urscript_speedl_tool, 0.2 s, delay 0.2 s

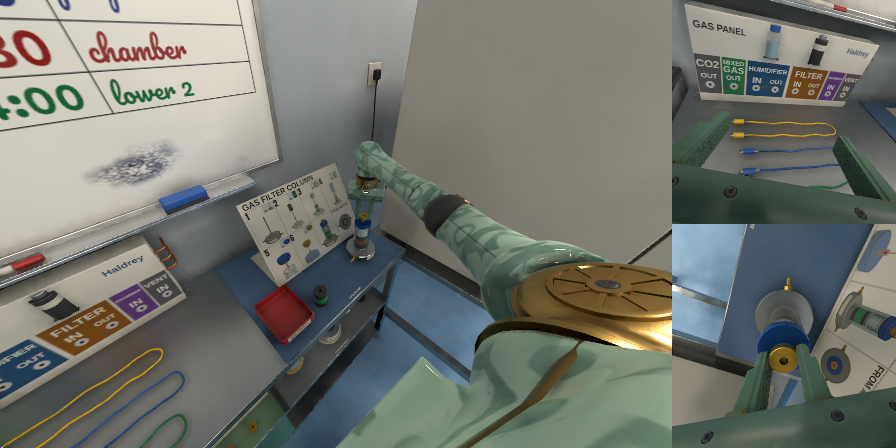R 95 471 609, 0 100 -1, -98 0 19, 28. L -514 447 -83, -47 31 82, 87 0 50, 110. Base. Head -37 40. Camera 658, 0 64 77, 100 0 0

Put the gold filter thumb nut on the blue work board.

speedl(in_tool([-0.001, -0.003, -0.001, -0.04, -0.02, -2.10]), a=5) # right
rq_move(204) # right
speedl(in_tool([0.000, 0.000, 0.000, 0.00, 0.00, 0.00]), a=5) # left
rq_move(0) # left
set_base([0.000, 0.000, 0.00])
set_head([0.00, 0.00])
